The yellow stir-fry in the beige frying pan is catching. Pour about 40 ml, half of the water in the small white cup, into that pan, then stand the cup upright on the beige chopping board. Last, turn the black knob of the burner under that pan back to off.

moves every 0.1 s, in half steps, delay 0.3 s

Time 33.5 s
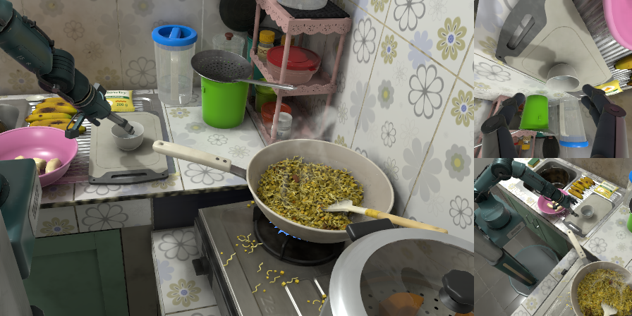C536 R439645473532581549413504549078t500454622i510546623m490546623e399558412

R528528421489520478500t500507500i500488500m500488500e508492518
R537540416485522474500t500508500i500489500m500489500e519506538
R542548418481520473500t500509500i500495500m500495500e536530549
R545554421477518471500t500511500i500496500m500496500e547548554
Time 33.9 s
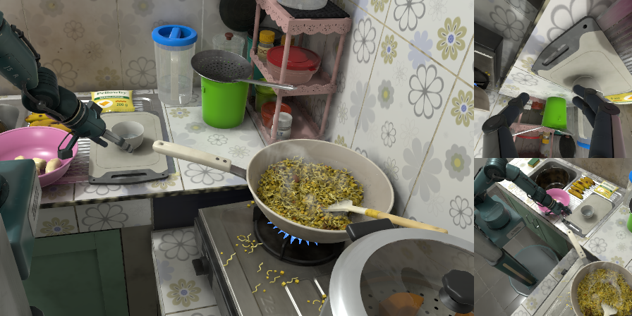C536 R444647456548578541422516560059t500459622i510533623m490533623e399556406

R546556424475518470500t500503500e555566555
R549554427472516469500t500504499i500493499m500493499e559578546
R550550436469512470500t500505500i500499500m500499500
R551548445464508472500
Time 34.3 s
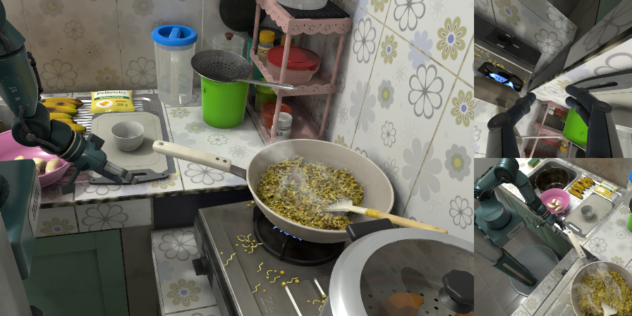C536 R453658438568570523437539567040t500470622i510524623m490524623e406562416

R553546455459504474500t500501500i500501500m500501500
R555544460458502476500t500502500i500501500m500501500
R555544462455500477500
R550544462456498475500
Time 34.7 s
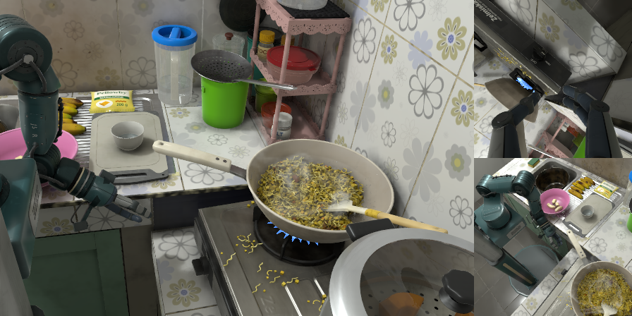C536 R464669423583556501455567559031t500475622i510521623m490521623e418580423

R543544464459496474500
R535542467462492476500
R526538474468490478500
R517530481473488480500
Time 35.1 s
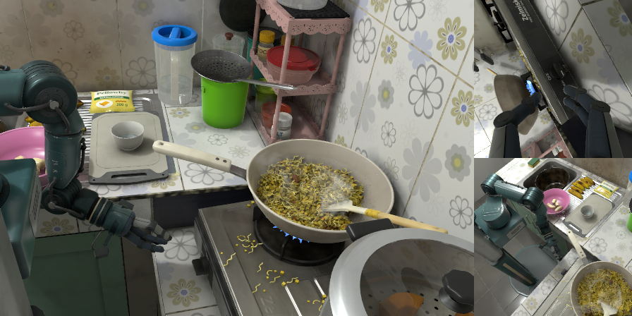C536 R476678414592536485470590532030t500477622i510522623m490522623e425600423

R507520488482490486500
R505512493492494492500
Re554514505
hold
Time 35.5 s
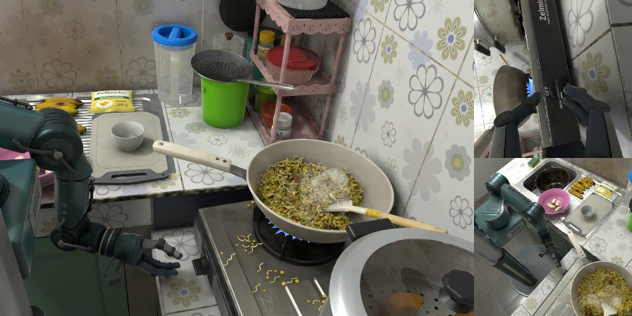C536 R481686408598516484485599506030t500477622i510522623m490522623e427620417

R503500499500500500500
hold
hold
hold
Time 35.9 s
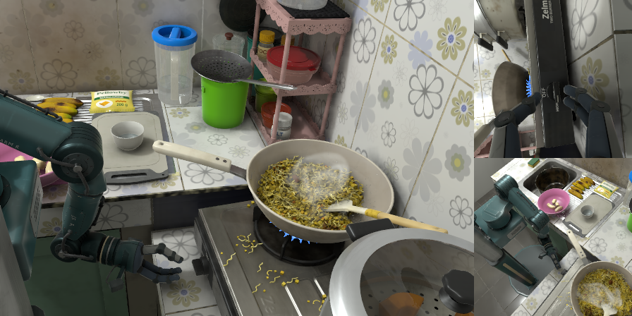C536 R482688407598512486488599502030t500477622i510522623m490522623e437624417

hold
hold
hold
hold
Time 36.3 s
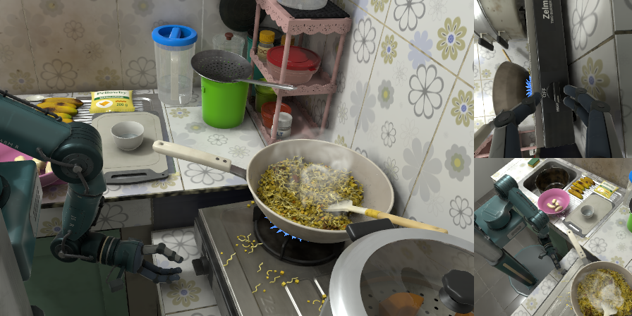C536 R482688407598512486488599502030t500477622i510522623m490522623e436625417

hold
hold
hold
hold
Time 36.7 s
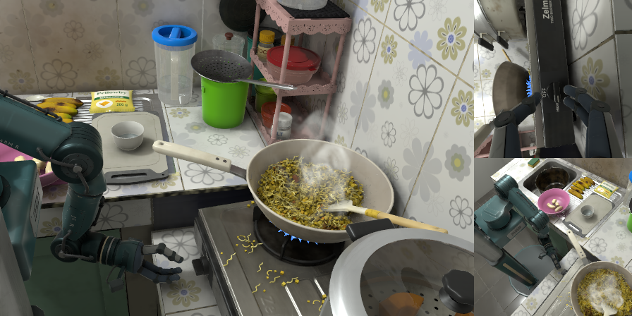C536 R482688407598512486488599502030t500477622i510522623m490522623e436625417

hold
hold
hold
hold
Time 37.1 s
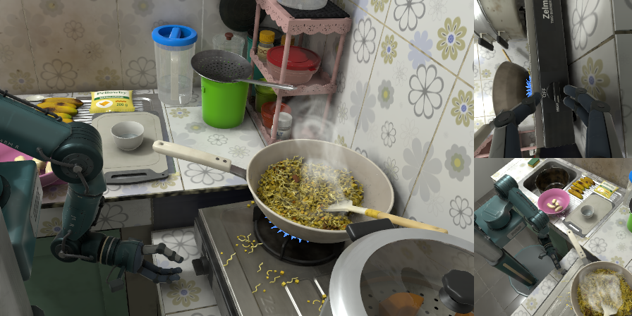C536 R482688407598512486488599502030t500477622i510522623m490522623e436625417

hold
hold
hold
hold
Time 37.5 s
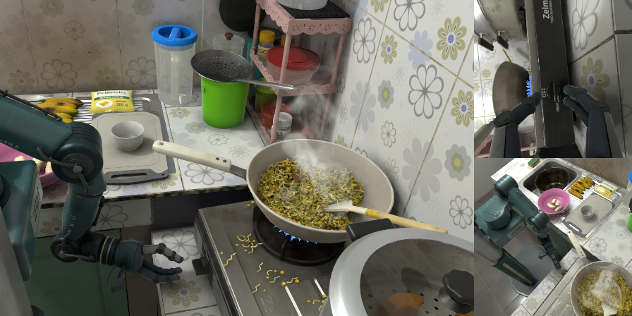C536 R482688407598512486488599502030t500477622i510522623m490522623e436625417

hold
hold
hold
hold
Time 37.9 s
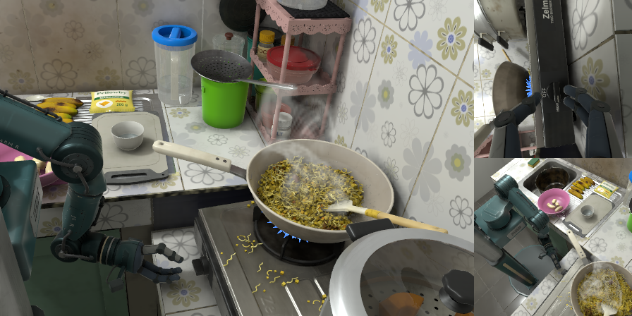C536 R482688407598512486488599502030t500477622i510522623m490522623e436625417

hold
hold
hold
hold
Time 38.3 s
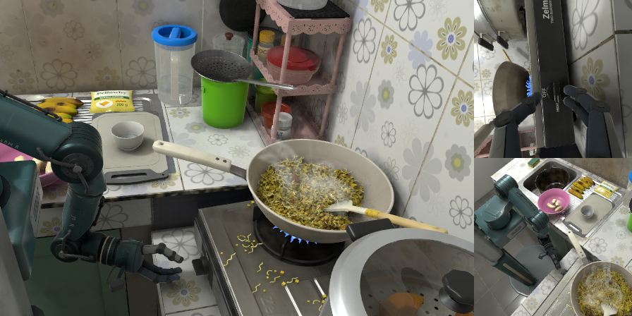C536 R482688407598512486488599502030t500477622i510522623m490522623e436625417

hold
hold
hold
hold
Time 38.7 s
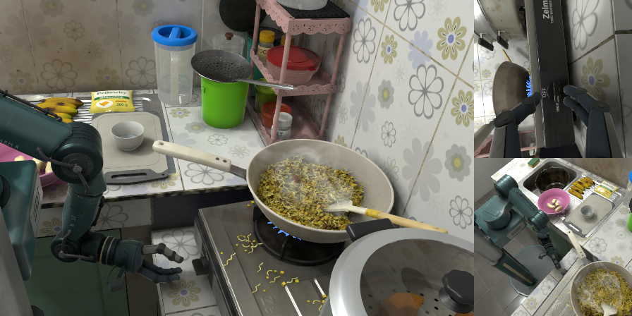C536 R482688407598512486488599502030t500477622i510522623m490522623e436625417

hold
hold
hold
hold
